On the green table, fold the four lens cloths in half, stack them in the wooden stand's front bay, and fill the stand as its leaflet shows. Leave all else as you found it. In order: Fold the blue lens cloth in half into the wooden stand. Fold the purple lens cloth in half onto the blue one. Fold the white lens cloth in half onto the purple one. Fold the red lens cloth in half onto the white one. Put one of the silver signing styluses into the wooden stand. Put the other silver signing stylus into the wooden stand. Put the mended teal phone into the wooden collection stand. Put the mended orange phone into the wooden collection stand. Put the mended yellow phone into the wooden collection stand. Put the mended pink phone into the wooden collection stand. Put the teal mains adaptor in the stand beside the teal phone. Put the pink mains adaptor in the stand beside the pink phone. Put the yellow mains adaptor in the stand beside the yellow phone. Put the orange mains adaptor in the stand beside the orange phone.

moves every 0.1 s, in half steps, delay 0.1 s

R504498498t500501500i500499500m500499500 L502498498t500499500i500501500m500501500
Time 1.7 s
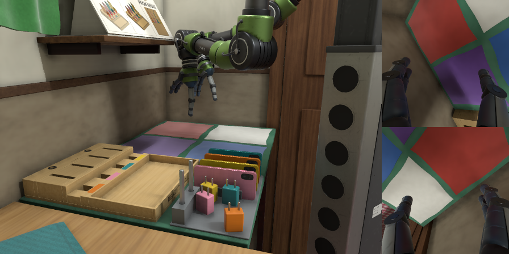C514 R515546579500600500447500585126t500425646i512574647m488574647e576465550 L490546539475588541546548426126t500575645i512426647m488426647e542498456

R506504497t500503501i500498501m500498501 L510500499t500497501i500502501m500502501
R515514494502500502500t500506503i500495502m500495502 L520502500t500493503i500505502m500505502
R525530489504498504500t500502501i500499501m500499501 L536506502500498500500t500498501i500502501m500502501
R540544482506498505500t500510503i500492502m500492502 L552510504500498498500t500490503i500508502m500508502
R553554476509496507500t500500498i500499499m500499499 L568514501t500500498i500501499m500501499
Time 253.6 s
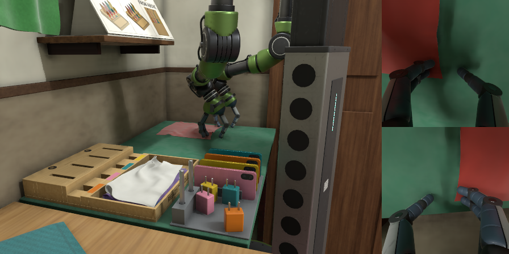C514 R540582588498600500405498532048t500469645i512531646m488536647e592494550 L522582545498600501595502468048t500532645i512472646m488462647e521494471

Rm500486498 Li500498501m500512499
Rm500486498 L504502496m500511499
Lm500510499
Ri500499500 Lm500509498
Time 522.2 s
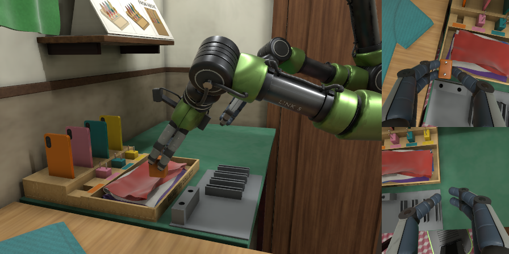C514 R525547460448584517531500595014t500484645i512515646m488515647e642519482 L478553397447585506521506598019t500518645i512482646m488482646e585524368

L378506551498512502500
L380508549498510502500
L386512548498508500500
L399514543500506500500
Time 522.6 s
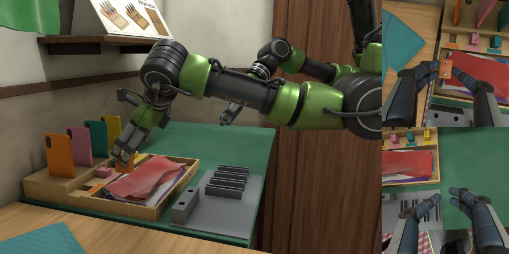C514 R525547460448584517531500595014t500484645i512515646m488515647e642519482 L458554405448585508527507596019t500518645i512482646m488482646e565517372

L411516539
L424522530500504502500
L437530525
L452538519
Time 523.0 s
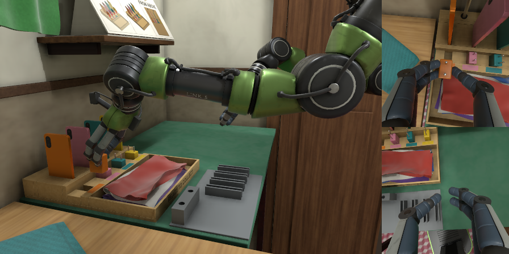C514 R525547461448584517531500595014t500484645i512515646m488515647e642519482 L444557411448585510530507595019t500518645i512482646m488482646e552509375

L464540516
L477536510
L485528506
L494518503
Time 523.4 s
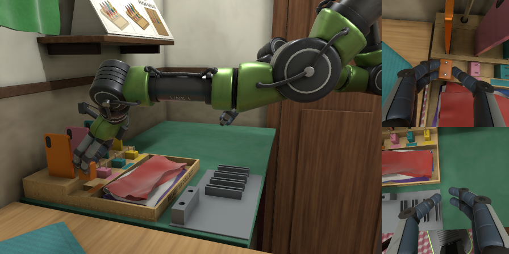C514 R525547461448584517531500595014t500484645i512515646m488515647e642519482 L437564414448585510530508595019t500518645i512482646m488482646e546505377

hold
hold
hold
hold
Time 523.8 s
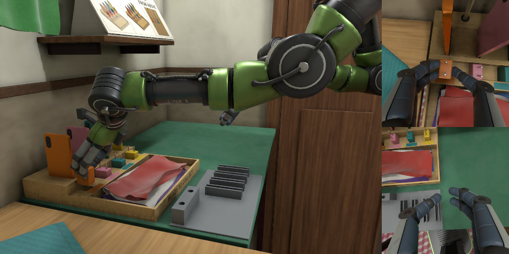C514 R525547461448584517531500595014t500484645i512515646m488515647e642519482 L437566414448585510530508595019t500518645i512482646m488482646e545504377

hold
hold
L502496498
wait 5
L502498500
hold
hold
hold
L500498500502500498500
L498498500
L496500500504500498500
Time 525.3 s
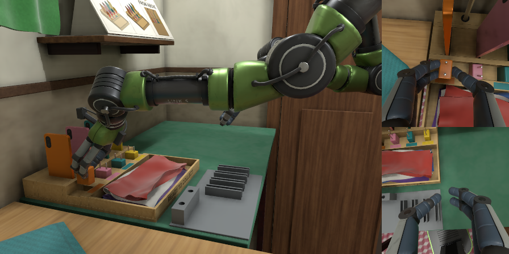C514 R525547461448584517531500595014t500484645i512515646m488515647e642519482 L437566414448585510530507595019t500518645i512482646m488482646e545504377

L496502500504500498500
L498504500
L500506500
L502510500
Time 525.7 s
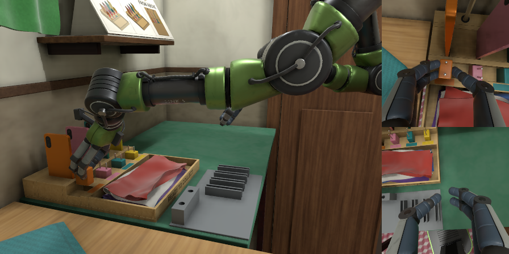C514 R525547461448584517531500595014t500484645i512515646m488515647e642519482 L436566414449585512530505595019t500518645i512482646m488482646e543503376

L502512500
L502512500
L502512500
L502514500
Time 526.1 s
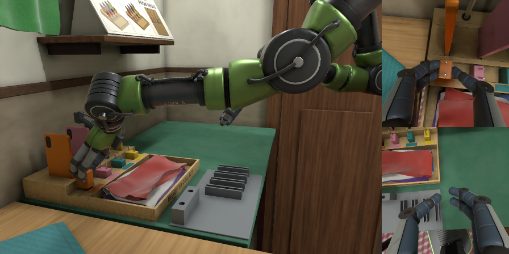C514 R525547461448584517531500595014t500484645i512515646m488515647e642519482 L436568415449585512530505595019t500518645i512482646m488482646e543502377

L502514500
L502514498
L502512498
L502512498
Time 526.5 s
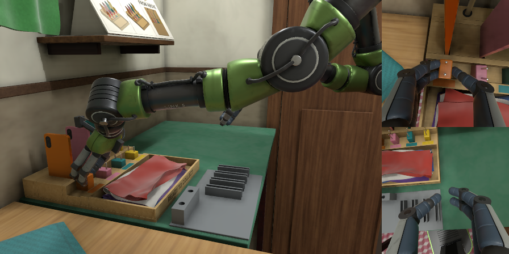C514 R525547461448584517531500595014t500484645i512515646m488515647e642519482 L436571415449585512530505595019t500518645i512482646m488482646e542502377

L504514500t500488496i500513495
L504514500
L502512500
L502508500
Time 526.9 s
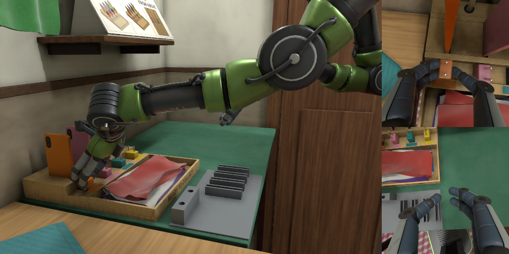C514 R525547461448584517531500595014t500484645i512515646m488515647e642519482 L436573415449585512530505595019t500519645i512483646m488483646e541501377

hold
L502498500
hold
hold
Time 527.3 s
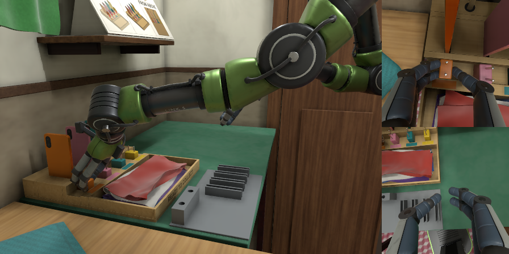C514 R525547460448584517531500595014t500484645i512515646m488515647e642519482 L436574415449585512530505595019t500519645i512483646m488483646e541501377

hold
hold
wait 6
Lt500489497i500510497m500510497
Lt500496499i500504499m500504499
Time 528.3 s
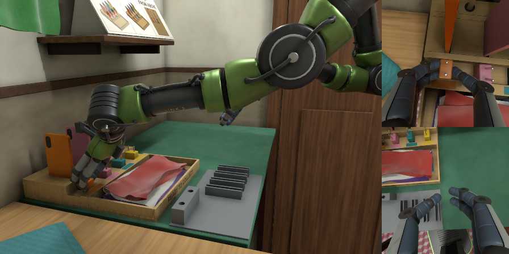C514 R525547460448584517531500595014t500484645i512515646m488515647e642519482 L436574415449585512530505595019t500519645i512483646m488483646e541501377

Lt500501500i500499500m500499500
Lt500502500i500498500m500498500
Li500498500m500498500
hold
L502498498
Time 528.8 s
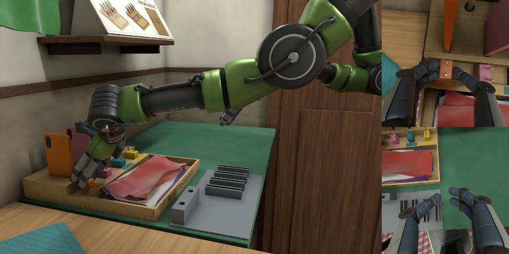C514 R525547461448584517531500595014t500484645i512515646m488515647e642519482 L436574415449585512530505595023t500521645i512481646m488481646e541501377

Lm500499500
Lm500498500
hold
Lm500499500
hold
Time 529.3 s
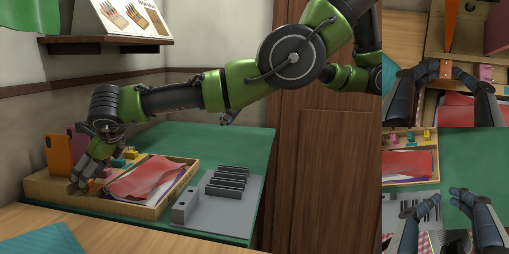C514 R525547461448584517531500595014t500484645i512515646m488515647e642519482 L436574414449585512530505595024t500521645i512480646m488480646e541501377

hold
Rt500498500i500503500m500502500 L502492500
Rt500496500i500505500m500504500 L504482500
Rt500495500i500505500m500505500 L504470500
L508458499t500501500i500499500
Rt500496500i500504500m500505500 L517446496
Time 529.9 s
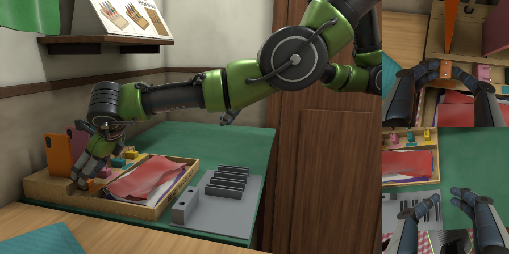C514 R525547461448584517531500595022t500480646i512519647m488519647e642519482 L436571415449585512530505595024t500521645i512480646m488480646e543502377

Rt500496500i500504500 L527434493t500504500i500496500m500496501
Rt500495500i500505500m500505500 L543428489502500502500i500496500
L558426484504502504500t500504500i500495500m500495501
Rt500495500i500505500m500505500 L570430481504504504500t500504500i500495500m500495500
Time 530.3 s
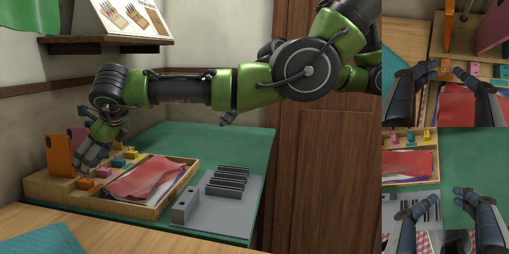C514 R525547461448584517531500595031t500475646i512524647m488524647e642519482 L440561413448585512530505595031t500525645i512477646m488477647e551509375

L577434480504504504500t500504500i500496500
Rt500495500i500505500m500505500 L581440481504504504500t500505500i500495500m500495500
Rt500497500 L583442481505504507500
Rt500495500i500505500m500505500 L587446479505504507500t500505500i500495500m500495500
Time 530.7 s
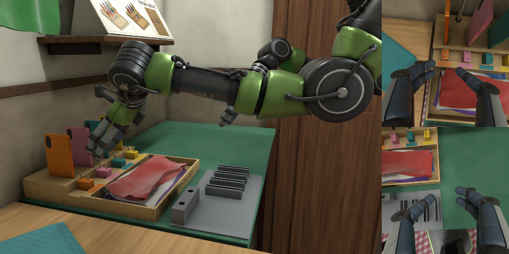C514 R525547460448584517531500595041t500470646i512528647m488528647e642519482 L452550410446583515532503595041t500530646i512472646m488472647e563516372

Rt500497500 L591448480505504507500m500496500
Rt500495500i500506500m500505500 L597450478505506507500t500506500i500494500m500494500
Ri500504500 L601452477505506507500t500504500i500496500m500496500
Rt500495500i500506500m500506500 L605456475505506509500t500506500i500493500m500493500
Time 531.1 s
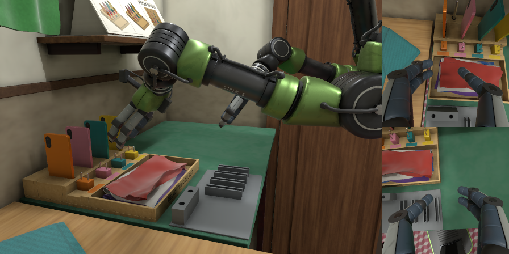C514 R525547460448584517531500595050t500466646i512533647m488533647e642519482 L467542407443580519534502594051t500535646i512467646m488467647e577521369

Ri500503500m500504500 L607460475507506509500t500503500i500496500m500496500
Rt500495500i500505500m500506500 L605466477507506509500t500506500i500493500m500493500
Rm500503500 L597472478505506507500t500504500i500496500m500496500
Rt500494500i500506500m500505500 L580480483503504506500t500505500i500495500m500495500
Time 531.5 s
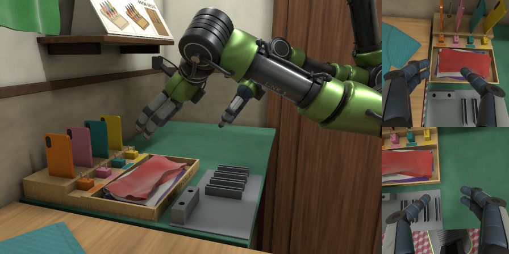C514 R525547460448584517531500595060t500461646i512538647m488538647e642519482 L484536403440576524537500593062t500540646i512461646m488461647e592525367

Rt500496500 L560486486504504504500
L537490492
hold
L508498499
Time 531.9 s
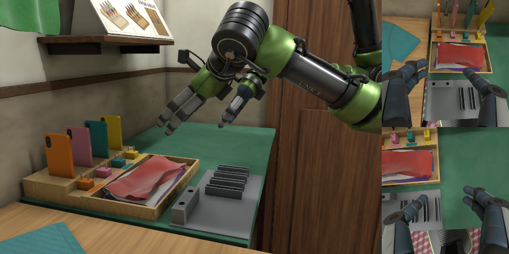C514 R525547460448584517531500595069t500456646i512543647m488542647e642519482 L493533401439575526539500592069t500544646i512457646m488457647e599525366

hold
hold
hold
hold
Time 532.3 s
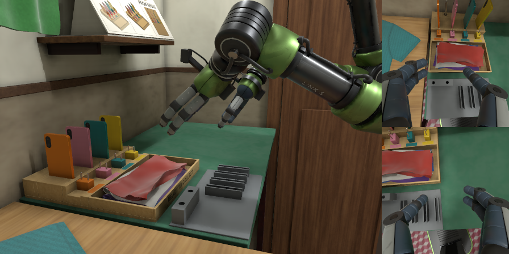C514 R525547460448584517531500595069t500456646i512543647m488542647e642519482 L493533401439575527539499592069t500544646i512457646m488457647e600525366

hold
hold
hold
hold
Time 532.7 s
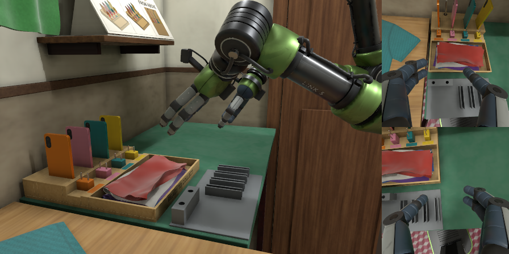C514 R525547460448584517531500595069t500456646i512543647m488542647e642519482 L493533401439575527539499592069t500544646i512457646m488457647e600525366

hold
hold
hold
hold
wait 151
done
